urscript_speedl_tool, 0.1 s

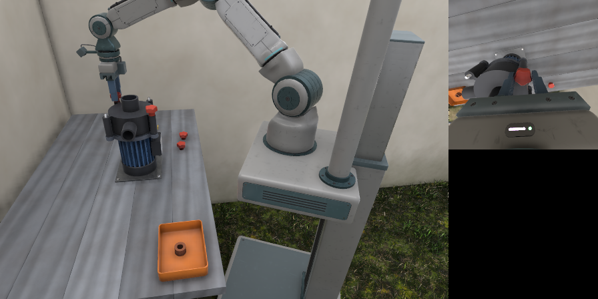R -367 377 962, 0 100 0, -6 0 100, 36. Base. Camera 1401, 1 52 85, 100 -2 0

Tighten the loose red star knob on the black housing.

speedl(in_tool([0.000, 0.000, 0.000, -0.01, 0.00, 2.10]), a=5)
rq_move(194)
set_base([0.000, 0.000, 0.00])
